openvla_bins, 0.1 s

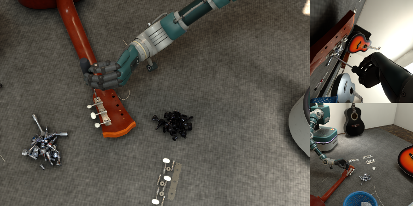R -171 -69 994, -99 13 -1, 11 79 -60, 19, tips 4 28 123, 21 61 125, 3 63 126, -13 64 123, -28 60 109. Camera 1004, 8 -46 -88

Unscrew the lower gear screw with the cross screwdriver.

129 128 128 127 119 116 9 128 128 128 128 128 128 128 128 128 128 128 128 128 128 128
